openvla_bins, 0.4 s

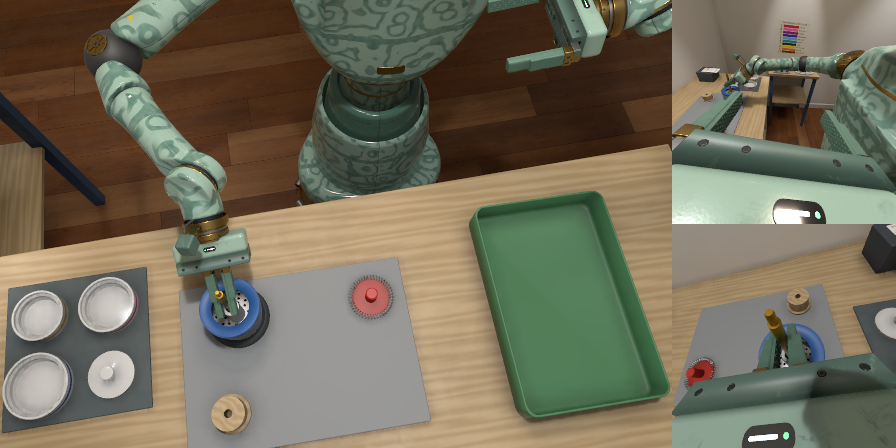R -176 136 867, 18 96 23, -98 20 -7, 11. L 243 -275 775, -98 16 12, -9 -88 47, 110. Camera 1001, 0 -35 -94

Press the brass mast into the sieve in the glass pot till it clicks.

128 128 128 127 128 128 69 128 128 128 128 128 128 255
